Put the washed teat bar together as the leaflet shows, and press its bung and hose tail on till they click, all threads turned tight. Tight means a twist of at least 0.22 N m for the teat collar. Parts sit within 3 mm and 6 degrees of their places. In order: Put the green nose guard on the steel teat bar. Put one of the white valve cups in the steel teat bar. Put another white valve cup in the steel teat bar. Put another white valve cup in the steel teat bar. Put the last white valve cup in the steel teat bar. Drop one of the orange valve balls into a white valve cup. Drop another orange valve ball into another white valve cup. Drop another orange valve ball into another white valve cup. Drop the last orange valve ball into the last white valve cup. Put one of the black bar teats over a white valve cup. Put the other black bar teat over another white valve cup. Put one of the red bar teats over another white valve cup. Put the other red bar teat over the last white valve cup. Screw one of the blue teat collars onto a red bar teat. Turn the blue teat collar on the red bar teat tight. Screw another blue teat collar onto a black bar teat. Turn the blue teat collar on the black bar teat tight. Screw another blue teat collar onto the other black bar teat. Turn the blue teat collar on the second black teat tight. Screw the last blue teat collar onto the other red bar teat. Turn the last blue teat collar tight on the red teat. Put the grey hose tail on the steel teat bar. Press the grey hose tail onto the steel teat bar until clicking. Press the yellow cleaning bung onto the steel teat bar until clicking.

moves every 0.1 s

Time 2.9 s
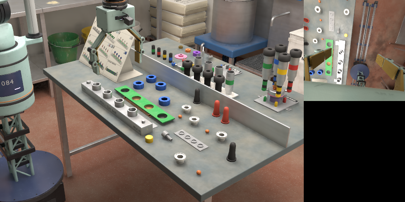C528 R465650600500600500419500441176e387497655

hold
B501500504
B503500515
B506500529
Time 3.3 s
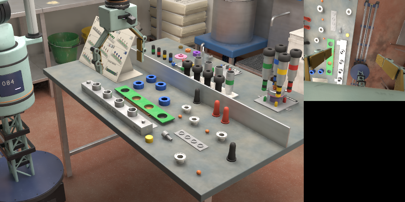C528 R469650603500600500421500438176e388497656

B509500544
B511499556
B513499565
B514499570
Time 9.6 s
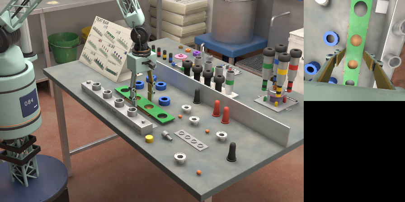C528 R485726678500600500418500442075e430538687

hold
hold
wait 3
R500495500
R499489500
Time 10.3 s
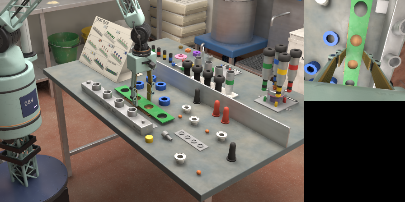C528 R486725678500600500418500442071e429537687

R494476499500499500500
R488465497500498500500
R473459493500498500500
R459463489
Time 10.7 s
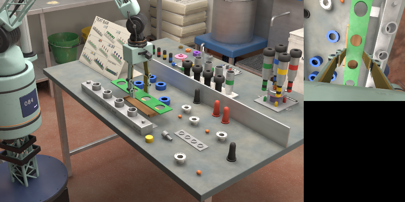C528 R480712677501600500420501441071e418527687

R449472486500499501500
R445481485
R449493486
R458501489500501503500
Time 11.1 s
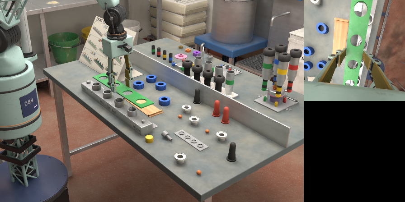C528 R458703670503600500420502440071e401515684

R475511494
R489517497
R498516499
R500508500
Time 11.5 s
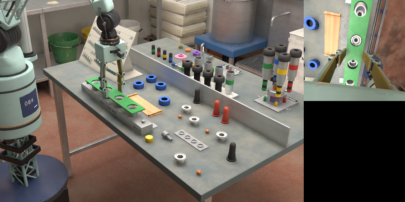C528 R451709668500600500420500441071e403517681

R500502501
hold
R500500500
hold
hold
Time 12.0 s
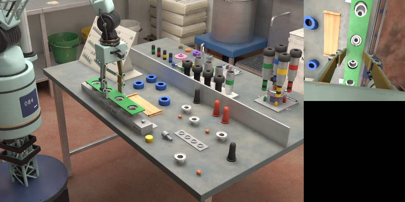C528 R451710669500600500420500441071e404518681

R500502500
R500504500
R500505499
R499505500500501500500
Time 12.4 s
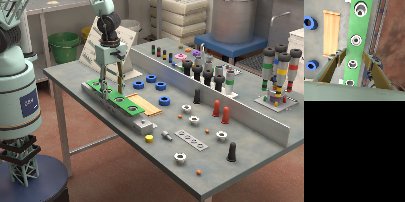C528 R451711669500600500420500441071e405518681

R499505500
R500505500500500500500
R500504500
R500505500
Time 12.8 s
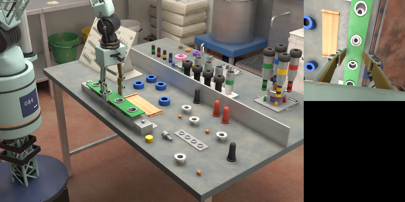C528 R451713669500600500419500441071e407520680

R500505500
R500505500
R500505500
R500505500
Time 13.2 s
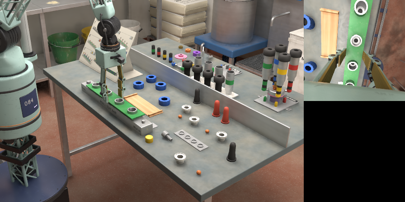C528 R451716668500600500419500441071e409521680

R500505500
R500504500
hold
hold
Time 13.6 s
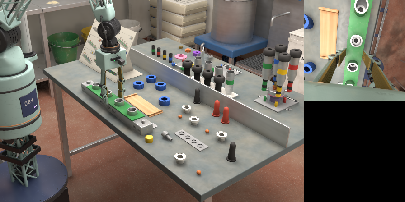C528 R451718669500600500419500441071e410523679

hold
hold
R500500500500500500514
hold
hold
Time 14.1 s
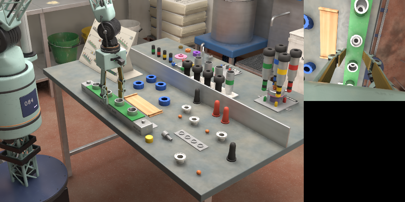C528 R451718668500600500419500441078e411523679

hold
hold
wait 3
R500495500
R501489500500500500476
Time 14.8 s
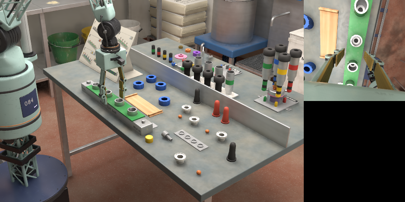C528 R451717668500600500419500441085e410522679

R508478497
R519471493
R536474486500501500500
R551483480
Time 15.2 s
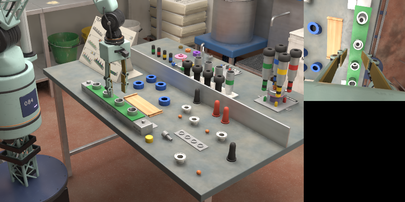C528 R459706666501600500419500441062e404518680

R560493477500501501500
R561499477500501500500
R561504477
R561506476499501498500
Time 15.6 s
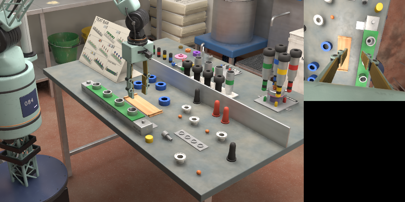C528 R484705656498600501418499442061e416527676

R562507476
R562507476499501498500
R561507476
R561507477499501497500
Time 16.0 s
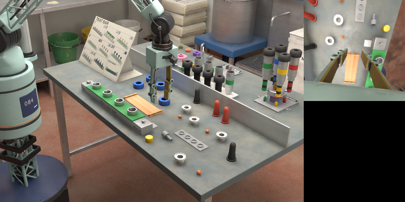C528 R510707646497600501418498443061e430542670

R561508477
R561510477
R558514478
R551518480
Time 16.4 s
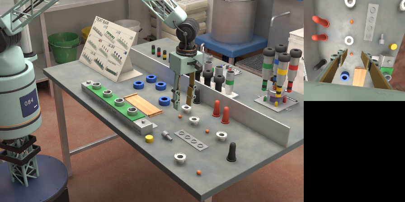C528 R535711637497600501417498444061e444560665

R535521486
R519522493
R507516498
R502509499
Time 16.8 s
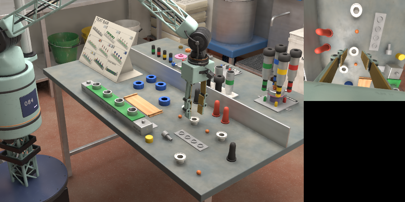C528 R545718633498600500417499444061e451572663

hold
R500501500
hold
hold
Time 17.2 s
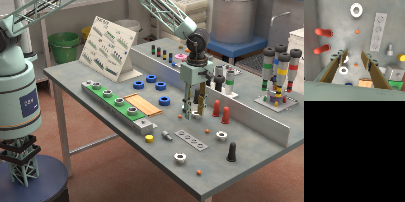C528 R545719633500600500417500444061e450571663

hold
R501494500
R501490503
R504489516500498500500
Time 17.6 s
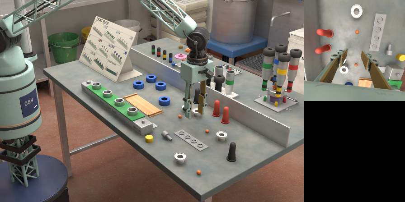C528 R545717634500600500417500444061e450570663

R508495528500496500500
R510503532500496501500
R508509527500497501500
R505510517500498500500
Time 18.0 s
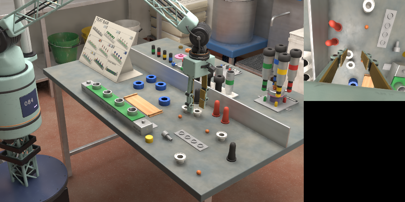C528 R549718646499600500420499440061e452570670

R502506507
R500503500
R500502500
hold
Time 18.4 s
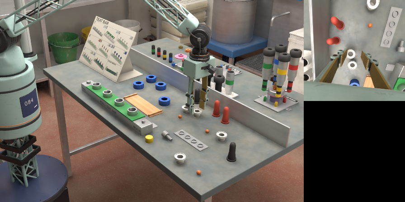C528 R549720647500600499421500439061e453571671

hold
R501501505
R502501510
R503503512
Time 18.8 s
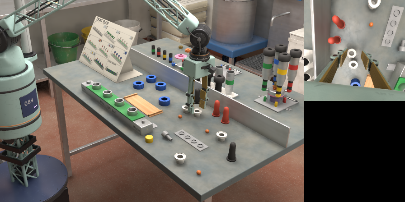C528 R550720649500600500421500439061e453571672

R503505510
R502508506
R500509502
R500508499
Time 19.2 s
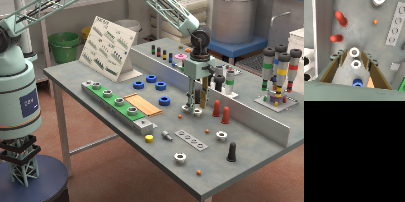C528 R550722652500600499421500439061e454573674

R500505499
R500502500
hold
R500500500500500500479
hold
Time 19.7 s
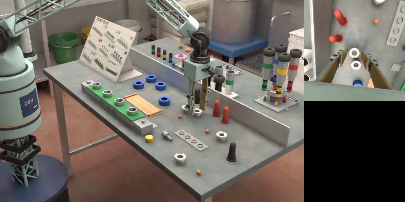C528 R550724652500600500421500439061e455573674

hold
hold
hold
hold
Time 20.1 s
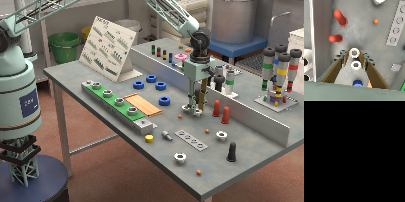C528 R550724652500600500421500439043e455573674

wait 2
R500495500
R497488500
R485476501
R470468502
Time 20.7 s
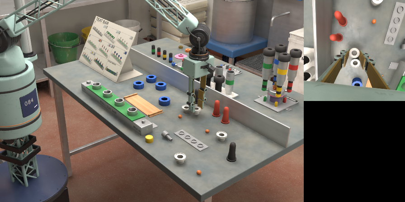C528 R548719652500600499421500439043e452568674

R453466503500501500500
R442472504
R436479505501501502500
R434482505501502503500
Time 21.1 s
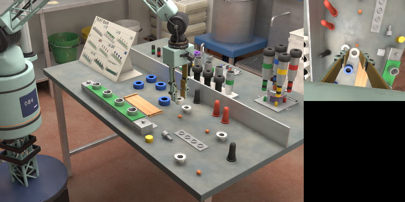C528 R525707654504600499420502440043e435545676

R434484504501502504500
R433484504501502504500
R433485504501502504500
R433486505501502504500
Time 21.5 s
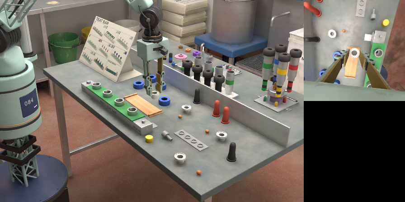C528 R496700655503600499418502443043e417528677

R433487505501503503500
R434490505500503503500
R438498504500502503500
R445506504501502504500
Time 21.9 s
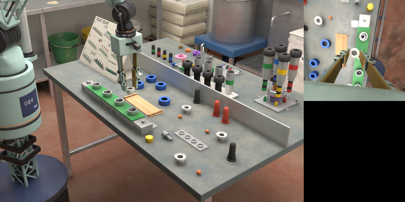C528 R469696657503600499416502446043e400516678

R464516502501502504500
R483522501
R496520500
R499511500
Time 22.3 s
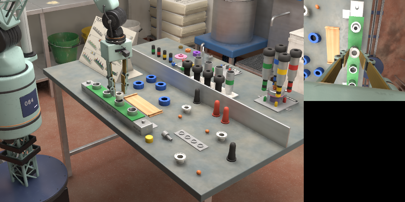C528 R458704658500600500415500447043e402517676

hold
hold
hold
R501500500
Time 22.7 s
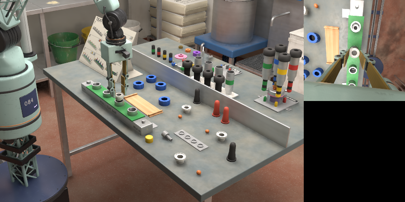C528 R458704658500600500415500447043e402518676

hold
hold
R500501500
R500503500
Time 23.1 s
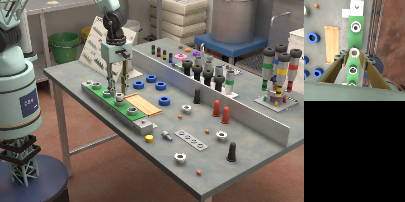C528 R458705658500600500415500447043e403518676

R500505500
R500506500
R500506500
R500505500
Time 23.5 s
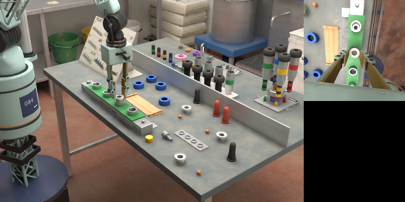C528 R459707658500600500415500447043e405519675

R500505500
R500505500
R500506500
R500506500
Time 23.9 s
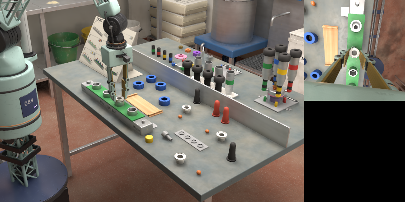C528 R458710658500600500415500447043e406520675

R500504500
hold
R500500500
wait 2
R500500500500500500510
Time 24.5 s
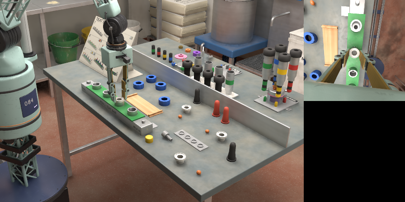C528 R459711658500600500415500447043e407521675

hold
hold
hold
hold
hold
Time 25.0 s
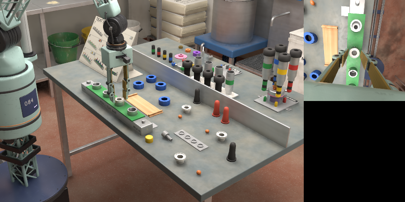C528 R459711658500600500415500447054e407521675

R500495500
R501490498500500500507
R508486488500502500500
R516487476500503500500
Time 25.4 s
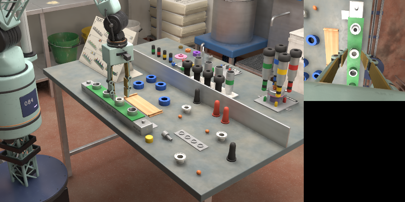C528 R461706654500600500414500449061e405519675

R526491463500505500500
R532496453500506500500
R536501448500506500500
R536503447499506499500
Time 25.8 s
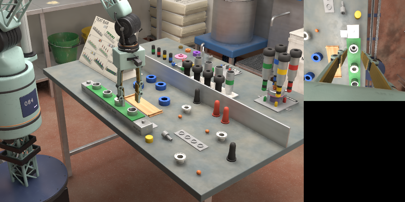C528 R475704635499600501410500456061e409525664

R536504447498505499500
R536505446498505499500
R537505446498505499500
R537505447498504498500
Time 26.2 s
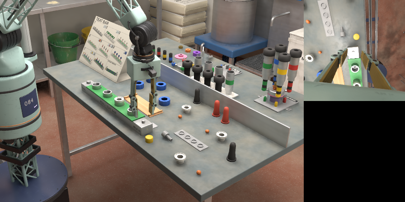C528 R490706612498600502407499462061e417536652

R536505447498504498500
R536505447498504498500
R537506447498504498500
R537506447497503498500
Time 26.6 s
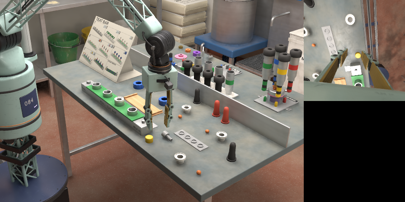C528 R506708589498600502405499468061e425551639

R536507447497503498500
R536509448498503498500
R534513450498503498500
R531517456
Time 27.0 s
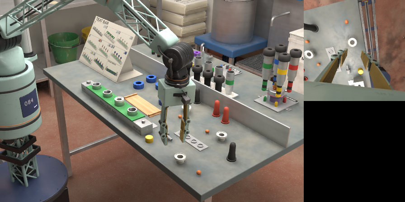C528 R520712568498600502404498472061e434572626

R521519472497502497500
R511521485
R504515495
R502510499
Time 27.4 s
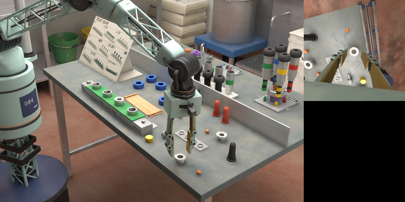C528 R525719562499600501404499473061e437583621

hold
hold
hold
hold
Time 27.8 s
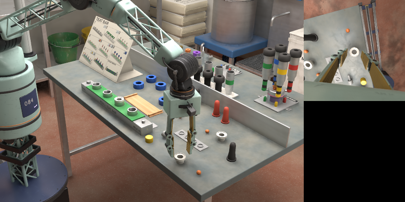C528 R525719562500600500404500473061e437582622

R500506500
R500512500
R500513500
R500508500
